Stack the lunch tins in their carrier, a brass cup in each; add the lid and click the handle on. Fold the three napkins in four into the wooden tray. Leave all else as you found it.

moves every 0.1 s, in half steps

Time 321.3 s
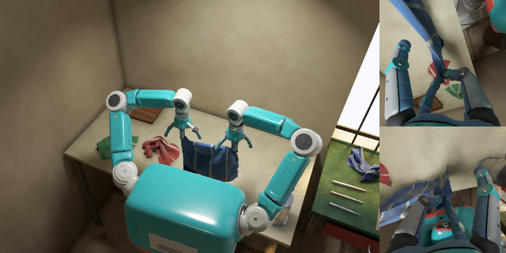C545 R549787509500600499511499401000t500494623i575500622m500506624r424500622e605728463 L494787526500600500490500400000t500507621i576500622m500496619r425500622e427753541

R498488481500510500500 L498488501502510500500e497490495
Le499494498
R499496496500502500500 L500496498
hold
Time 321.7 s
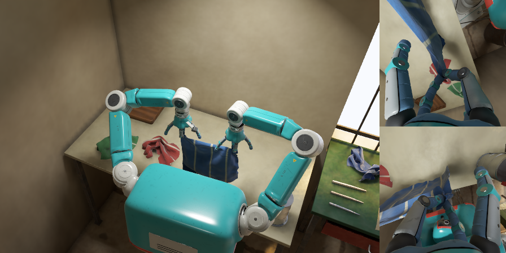C545 R549786507500600499508499400000t500494623i575500622m500506624r424500622e605727461 L494786526500600500487500401000t500507621i576500622m500496619r425500622e426752540

hold
R500498498
hold
hold
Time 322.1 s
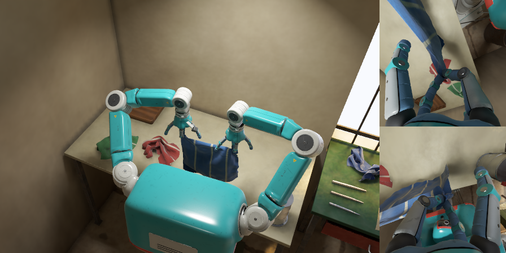C545 R549786507500600499508499400000t500494623i575500622m500506624r424500622e605727461 L494786526500600500487500401000t500507621i576500622m500496619r425500622e427752540

hold
hold
hold
hold
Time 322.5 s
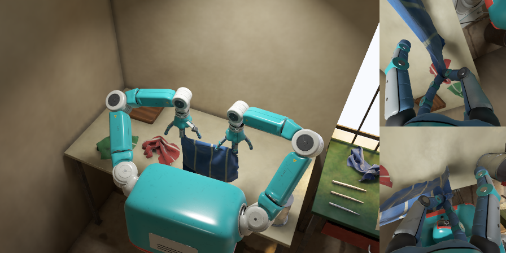C545 R549786507500600499508499400000t500494623i575500622m500506624r424500622e605727461 L494786526500600500487500401000t500507621i576500622m500496619r425500622e427752540

hold
hold
hold
hold
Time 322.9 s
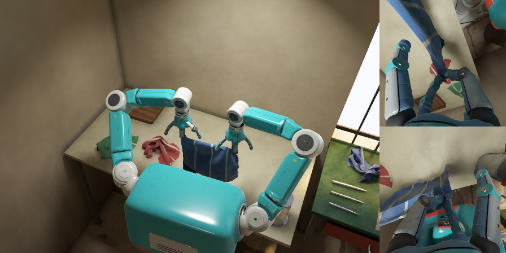C545 R549786507500600499508499400000t500494623i575500622m500506624r424500622e605727461 L494786526500600500487500401000t500507621i576500622m500496619r425500622e427752540

hold
hold
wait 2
R499498498 L499498498
R496502489 L496504489
